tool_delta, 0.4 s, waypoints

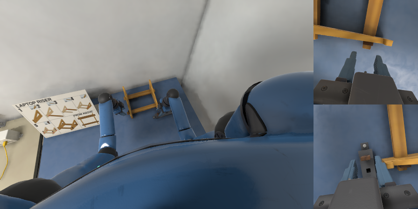R 21 778 341, -35 93 -12, -32 0 95, 42. L -257 777 345, 21 98 7, 32 0 -95, 42. Base. Camera 851, 0 89 46, 100 0 0

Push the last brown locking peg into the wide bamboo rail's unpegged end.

R489500526 L500500500 B500500500
